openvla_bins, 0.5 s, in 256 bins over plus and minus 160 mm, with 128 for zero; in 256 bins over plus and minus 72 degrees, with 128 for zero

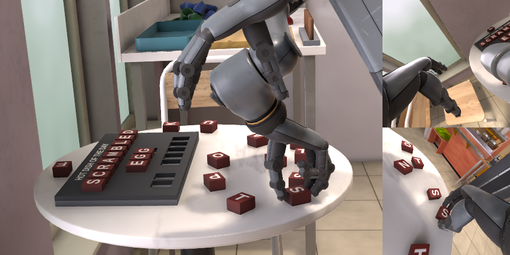R 172 98 1036, 6 96 28, 93 -16 33, 37, tips 16 20 124, 26 73 125, 6 74 125, -13 40 67. L 52 -44 792, 6 96 28, 100 -6 -2, 96, tips 17 13 122, 29 -106 123, 6 -107 125, -18 -107 121. Base. Camera 419, -6 -96 -28

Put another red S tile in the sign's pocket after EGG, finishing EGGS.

125 119 128 128 133 129 49 129 131 127 128 125 127 128 125 127 128 128 127 128 128 128 128 128 128 255 128 128 128 128 128 128 128 128 128 128 128 128 128 128 128
